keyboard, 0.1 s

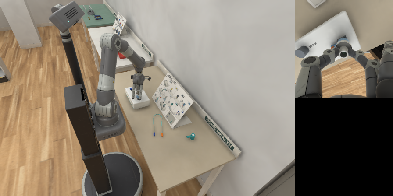R -50 1000 1201, -1 100 -5, -14 -5 -99, 18, tips 0 -23 175, 30 108 170, 0 18 177, -30 98 176. Base. Camera 1169, 2 67 74, 100 -3 0

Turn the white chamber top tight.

> x15 thumb 0 -10 5 middle 0 13 8
